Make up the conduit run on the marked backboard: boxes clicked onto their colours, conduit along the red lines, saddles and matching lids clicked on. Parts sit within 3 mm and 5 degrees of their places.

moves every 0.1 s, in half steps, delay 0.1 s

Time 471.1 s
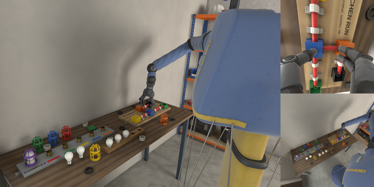C519 R523668646490599509424487563065t500456676i515543678m485543678e618524670

R500530500
R500534500t500497502
R500534500
Rt500495504
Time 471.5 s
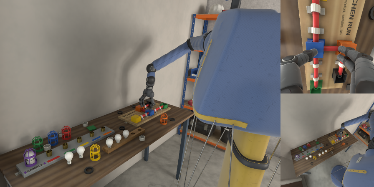C519 R523669646493599507423490563063t500458674i515543678m485543678e616524670

R501522502
R501512502t500494504
R500506500t500493504
R502502499
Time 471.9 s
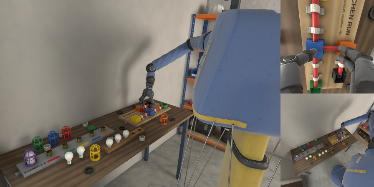C519 R523668646493600507423490563065t500456676i515543678m485543678e616525670

R504502495
hold
hold
hold
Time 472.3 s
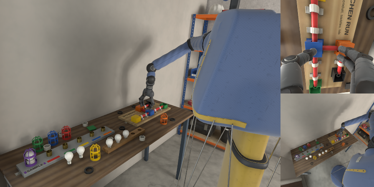C519 R522667646491599508423488563066t500455678i515543678m485543678e617524670

R502488495504500503500t500492500i500504500m500504500
R495470491504498503500t500490500
R474458478501492502500t500496499e485486502
R452458460500486500500t500501498e457492501
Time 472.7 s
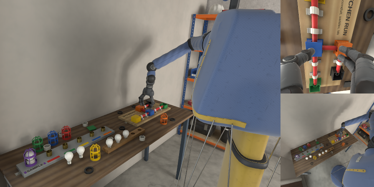C519 R522664646490599509423487562076t500447678i515546678m485546678e618524670

R422466438500480500500t500504498e422500500
R403476426499474498500t500503499e394506495
R392488418498466497500
R388492416498462497500
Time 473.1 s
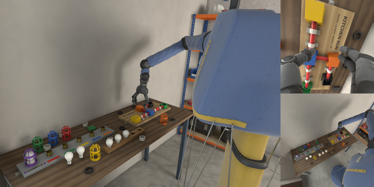C519 R505658633489599507414488549074t500451676i515547678m485547678e604523670

R392494414498460497500
R393494416500458496500e368508469
R393496416500456496500e363502460
R389496413500454496500e366504454
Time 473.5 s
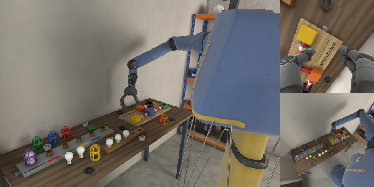C519 R481658616492600503403491521073t500451676i515547678m485547678e576525665

R392498414500452496500e371508446
R390496415500452496500e374506440
R390496415500454496500e375500433
R390496415500456496500e377502425
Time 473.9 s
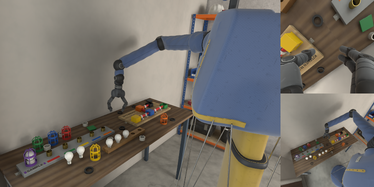C519 R458658599495600500401495487073t500451676i515547678m485547678e547526654

R390498415501456497500e379500416
R390500415501458497500
R393512416502462499500
R399524419502466499500
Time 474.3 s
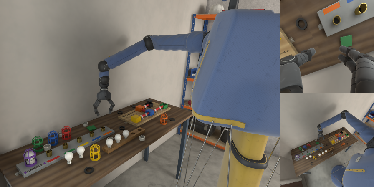C519 R434659581499600499410498457073t500451676i515547678m485547678e521525637

R417540434502472499500
R435550449502480499500e431534415
R464554472503486501500e458534441
R485550486e477534463
